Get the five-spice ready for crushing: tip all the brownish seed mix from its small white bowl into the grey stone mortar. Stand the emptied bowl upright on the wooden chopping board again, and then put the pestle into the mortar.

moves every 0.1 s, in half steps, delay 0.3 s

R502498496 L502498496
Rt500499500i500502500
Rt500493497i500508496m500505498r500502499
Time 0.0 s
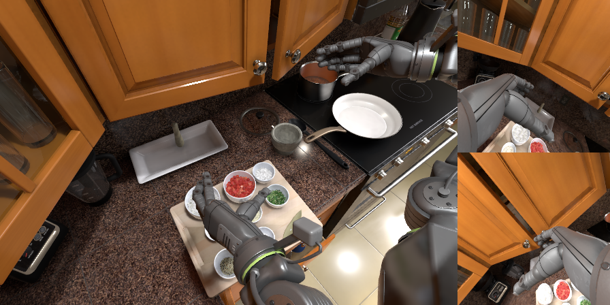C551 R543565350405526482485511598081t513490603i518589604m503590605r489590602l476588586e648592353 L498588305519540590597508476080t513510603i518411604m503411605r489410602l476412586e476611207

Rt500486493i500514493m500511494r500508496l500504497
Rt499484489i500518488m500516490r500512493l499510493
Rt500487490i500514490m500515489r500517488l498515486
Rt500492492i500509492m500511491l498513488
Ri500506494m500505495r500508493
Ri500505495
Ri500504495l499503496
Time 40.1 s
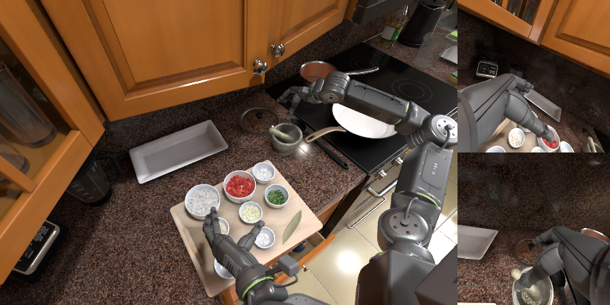C551 R543653420451587492484499599079t513493604i518584606m503586605r489586602l477583588e634635367 L498621305519540590597508476080t513510603i518411604m503411605r489410602l476412586e476644207

hold
hold
hold
hold
hold
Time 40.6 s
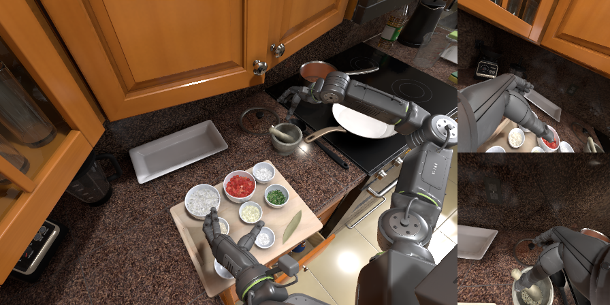C551 R543653420451587492484499599079t513493604i518584606m503586605r489586602l477583588e634635367 L498621305519540590597508476080t513510603i518411604m503411605r489410602l476412586e476644207

done
